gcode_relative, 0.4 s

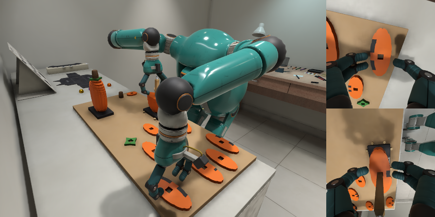R 397 17 913, 0 8 -100, -100 3 0, 48, tips 0 -34 134, 12 29 131, -12 32 131. L 638 404 844, 1 0 -100, 99 14 1, 51, tips 0 35 132, 12 -33 132, -12 -34 133. Base. Camera 853 632 1206, -57 -69 -44, -77 63 1

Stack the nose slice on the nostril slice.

T1 G91 G1 X-6.0 Y84.3 Z0.7 A-2.0 B0.0 C-6.2 S50.8
T1 M100 (thumb) 0.0 0.3 -2.8
T1 M100 (index) 0.0 2.1 1.0
T1 M100 (middle) 0.0 1.0 1.0
T2 G91 G1 X0.0 Y0.0 Z0.0 A0.0 B0.0 C0.0 S51.6
